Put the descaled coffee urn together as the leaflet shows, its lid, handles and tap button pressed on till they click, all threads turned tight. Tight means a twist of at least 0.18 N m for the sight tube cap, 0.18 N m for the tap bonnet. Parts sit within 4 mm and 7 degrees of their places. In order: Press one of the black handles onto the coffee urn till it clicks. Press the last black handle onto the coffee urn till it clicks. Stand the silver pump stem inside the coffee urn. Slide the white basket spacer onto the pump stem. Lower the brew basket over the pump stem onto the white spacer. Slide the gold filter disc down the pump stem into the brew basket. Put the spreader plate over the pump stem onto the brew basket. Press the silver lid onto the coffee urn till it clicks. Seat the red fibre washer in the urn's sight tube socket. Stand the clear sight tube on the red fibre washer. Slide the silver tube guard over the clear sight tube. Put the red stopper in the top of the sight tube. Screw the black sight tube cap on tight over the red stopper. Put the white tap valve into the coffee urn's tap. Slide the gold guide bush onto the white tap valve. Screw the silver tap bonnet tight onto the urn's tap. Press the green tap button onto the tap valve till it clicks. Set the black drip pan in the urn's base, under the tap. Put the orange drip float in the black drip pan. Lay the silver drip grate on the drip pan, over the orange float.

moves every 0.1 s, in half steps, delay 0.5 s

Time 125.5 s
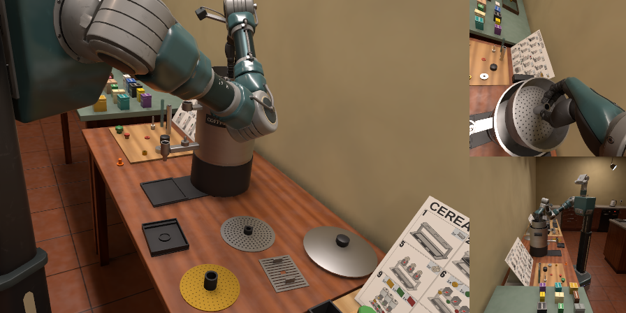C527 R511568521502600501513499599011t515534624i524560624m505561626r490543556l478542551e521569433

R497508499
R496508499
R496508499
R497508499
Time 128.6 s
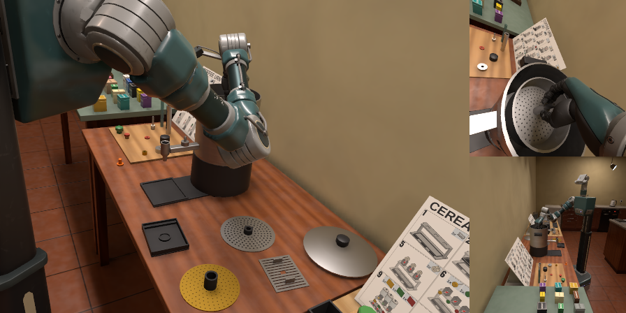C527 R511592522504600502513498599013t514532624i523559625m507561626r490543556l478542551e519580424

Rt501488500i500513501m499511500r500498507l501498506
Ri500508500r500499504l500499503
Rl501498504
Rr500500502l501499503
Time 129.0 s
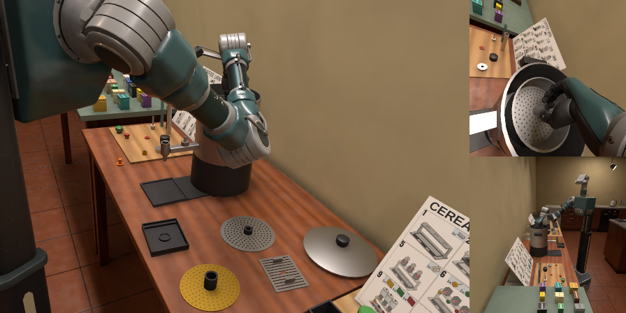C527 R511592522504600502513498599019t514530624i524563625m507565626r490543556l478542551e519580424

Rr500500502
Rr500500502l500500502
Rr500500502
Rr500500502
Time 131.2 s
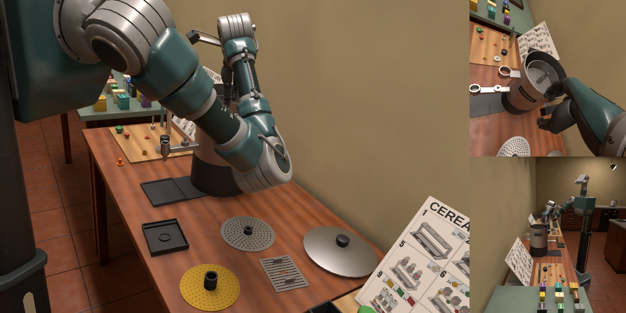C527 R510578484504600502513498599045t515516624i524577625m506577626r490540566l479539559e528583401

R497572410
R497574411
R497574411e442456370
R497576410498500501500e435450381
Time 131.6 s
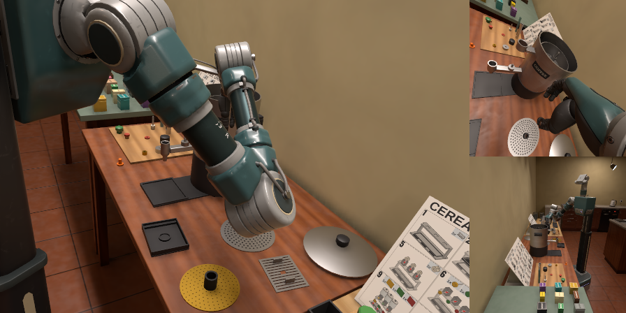C527 R510591464503600501513499599045t515516624i524577625m506577626r490540566l479539559e525587373

R495576410e431444393
R497576411e434440407
R497576411e439438420
R497574411498500501500e448438434
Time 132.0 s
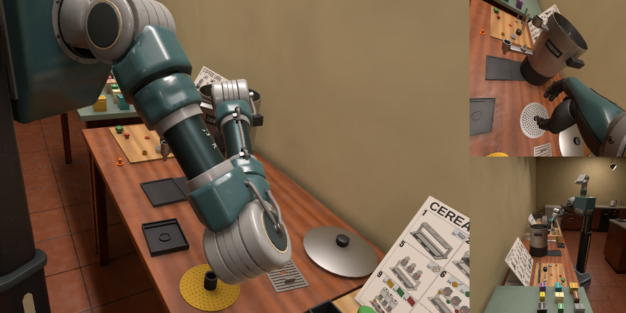C527 R510606446502600501513499599045t515516624i524577625m506577626r490540566l479539559e518582344

R499574415
R499574422
R499570432
R498564448
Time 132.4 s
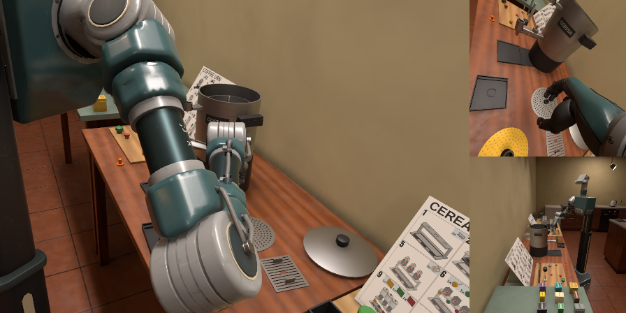C527 R509621428501600501512499599045t515516624i524577625m506577626r490540566l479539559e505571321

R498552467
R498540484
R499526496
R500514500
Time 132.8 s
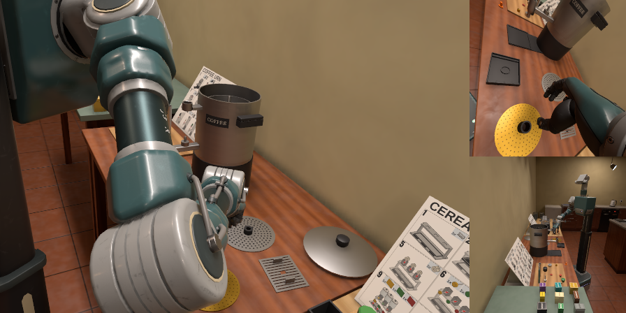C527 R510636411500600500512500599045t515516624i524577625m506577626r490540566l479539559e496560310

hold
hold
hold
hold
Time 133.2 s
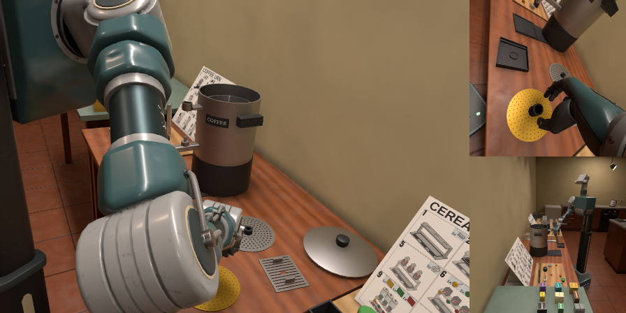C527 R510647402500600500512500599045t515516624i524577625m506577626r490540566l479539559e494558309

R499500503
R499502504
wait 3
R496518506501500502500
R495534508
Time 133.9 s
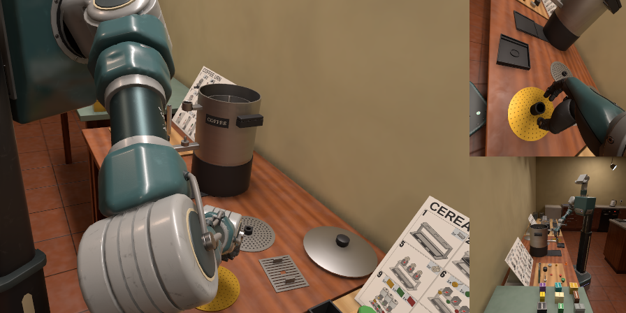C527 R510649402500600500512500599045t515516624i524577625m506577626r490540566l479539559e494558309

R496540506
R499532503
R498520501
hold
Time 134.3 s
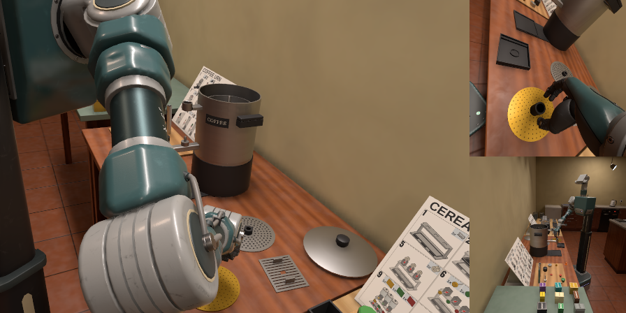C527 R510649402500600500512500599045t515516624i524577625m506577626r490540566l479539559e494559309

hold
hold
Rt500506500i500495500m500494499
Rt500511500i500489500m500488500
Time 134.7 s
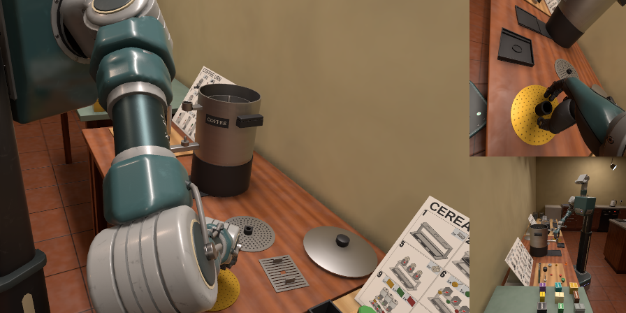C527 R510657403499600501513500599045t515516624i524577625m506577626r490540566l479539559e495563312

Rt500512500i500488500m500488500
Rt500503500i500499500m500499500
Rt501509498i499497499m500497498r500500498l500500499
Rt502517495i499494498m500493496r500500497l501500497
Rt502523493i499488497m500488496
Rt501517495i499491498m500490497r500500497
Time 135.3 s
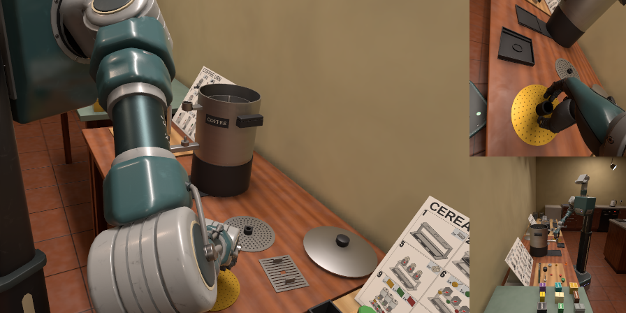C527 R509657403499600501513499599036t515521625i524572625m506572625r490540566l479539559e495564312

R499488503t500513497i499494499m500492498r500500497l501501497
R499468504
R500446513r500500497
R502430529t501513496r500500497l500500498
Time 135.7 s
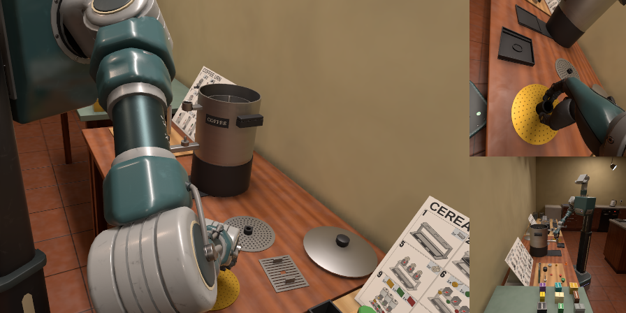C527 R509657403499600501513499599024t516528624i523567625m506568625r490540564l479539558e495564312

R503422548
R504416563
R505414573r499501498l500501498
R507414576
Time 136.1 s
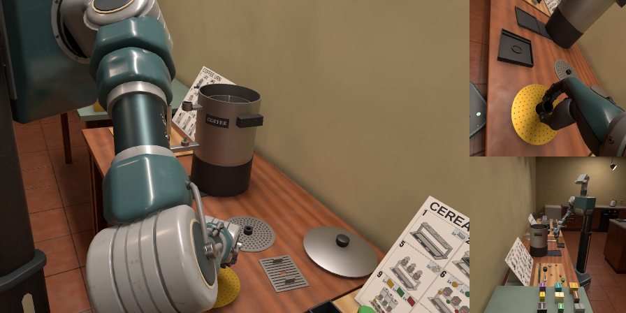C527 R509654403499600501513499599023t515528624i523566625m506567625r490540561l479540555e495562311

R507414578
R506414581
R506414581r500502499l500501499
R506414581
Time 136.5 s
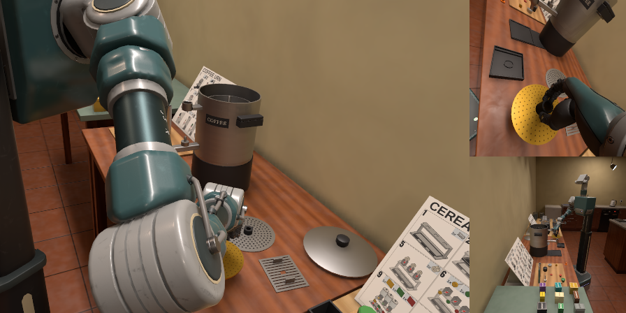C527 R510639412499600501512499599023t515528624i523566625m506567625r491540558l479540553e496562312

R506412579
R506412579
R506412579
R506412581e563518620
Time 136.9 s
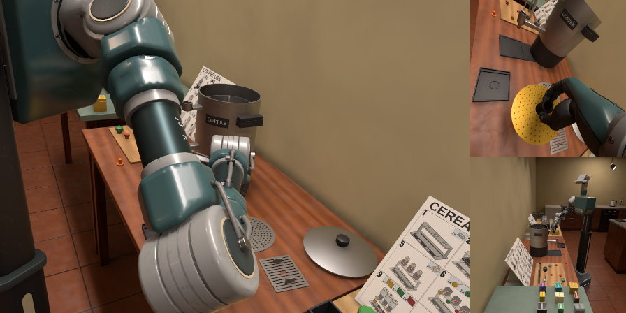C527 R511621427500600500512500599023t515529624i523566625m506567625r490541557l479541551e506569321

R504414581e550518631
R501416585
R502418587
R501422589
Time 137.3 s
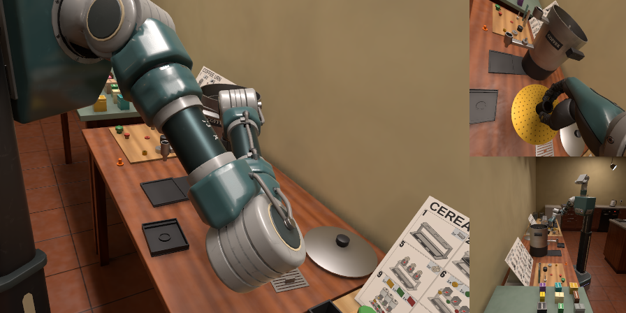C527 R513604442500600500512500599023t515529624i523566625m506567625r490543556l478542550e522575339

R500428592
R497432597
R496440599
R494450605
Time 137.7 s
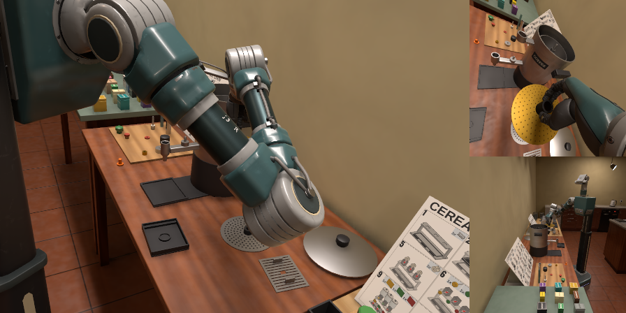C527 R515587458500600499513501599023t515529624i523566625m506567625r490543556l478542550e534578366

R491462608t500515496i499492498m500491497
R487474611t500517495i499491497m500490496
R485490610t501519494i499490497m499489496
R485506604
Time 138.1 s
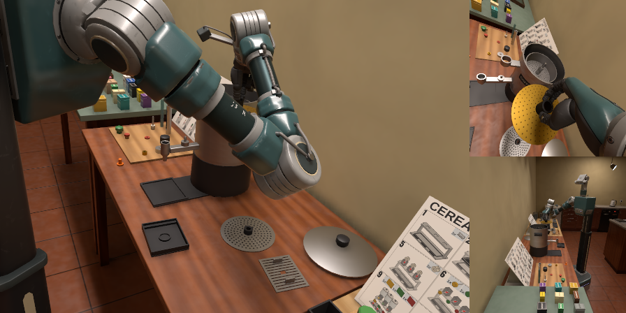C527 R515573477500600499513501599023t515529624i523566625m506567625r490543556l478542550e537575395

R484518591t502520494
R486528573
R491534550
R494534525
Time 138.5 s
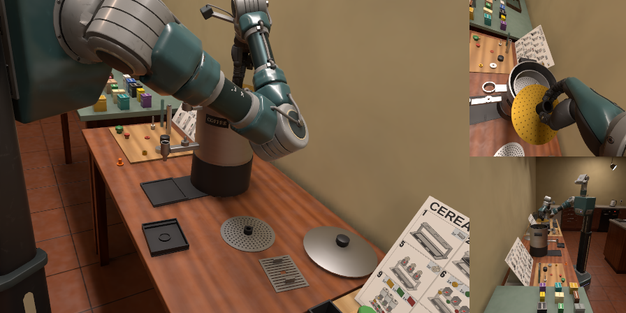C527 R514565500500600499513501599023t515529624i524566625m506567625r490543556l478542550e534568417

R496526508
R497514499t501513496i499495498m501493497
R497506499
hold
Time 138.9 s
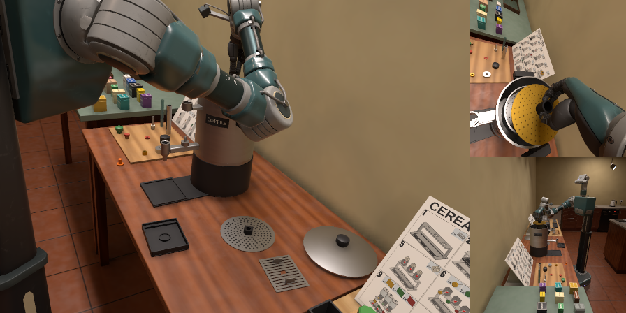C527 R512567519500600499513501599022t515529624i524566625m505567625r490543556l478542550e527565430

Ri499494499
hold
hold
hold
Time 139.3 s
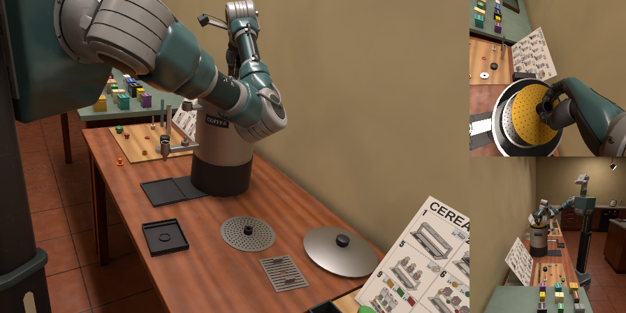C527 R511573522500600500514500599022t515529624i524566625m506567625r490543556l478542550e526567431

hold
R497498497
R496498495
hold
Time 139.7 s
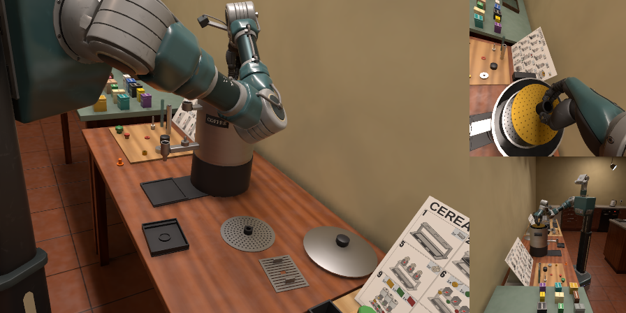C527 R511573523500600500514500599023t515528624i524566625m506567625r490543556l478542550e526567431

hold
hold
R496500499
R495504498501500502500
R495508493
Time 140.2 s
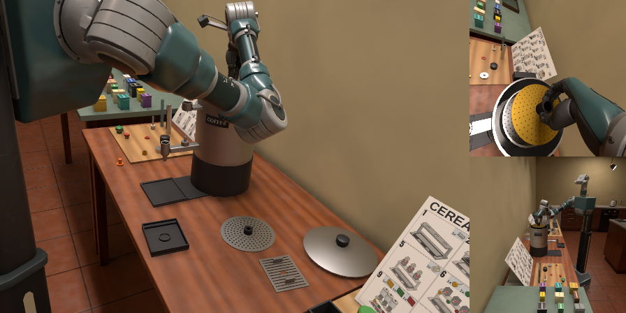C527 R511573522500600500514500599023t515528624i524566625m506567625r490543556l478542550e526567430

R495510493503500501500
R495510493
R497510497
R497510499
R497510499
R497510499
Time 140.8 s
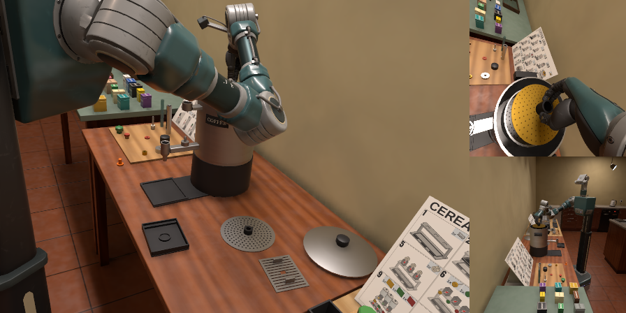C527 R511574521499600500514500599023t515528624i524566625m506567625r490543556l478542550e526568429

R497510499
R497510499
R497510499
R497510499t502513497
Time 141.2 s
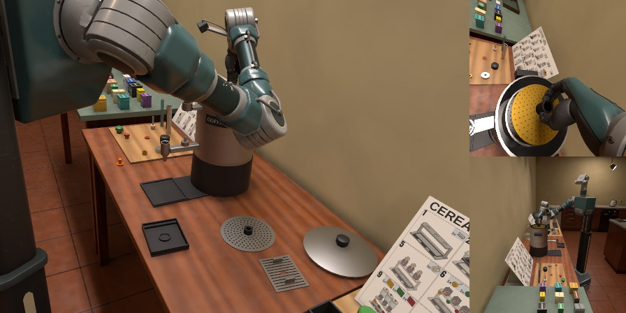C527 R511576521499600501514499599023t515528624i524566625m506567625r490543556l478542550e526570428

R495510498
R495510498
R497508499
R497508499
